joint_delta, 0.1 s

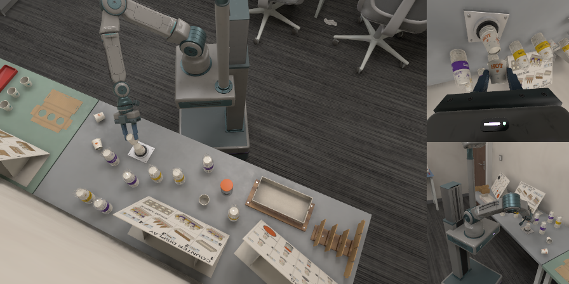R joints 11 53 62 125 2 0 -50, 365 416 145, -8 76 -65, -96 13 26, 39. Torso joints 521. Base. Camera -50 1038 1443, 2 -41 -91, -100 3 -4

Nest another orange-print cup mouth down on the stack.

R465489474536464393466499 B500500500
